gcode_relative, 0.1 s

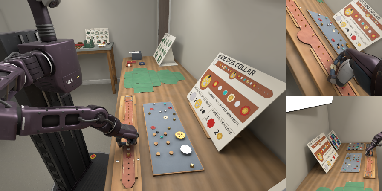R 456 -167 902, 0 0 -100, 75 67 0, 9, tips 15 24 90, 15 54 92, 6 37 58, -8 34 51, -18 34 46. Camera 642 -545 1339, -26 84 -48, 96 28 -4

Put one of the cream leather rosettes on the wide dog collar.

G91 G1 X0.0 Y-0.1 Z-1.7 A0.0 B0.0 C0.0 S5.5
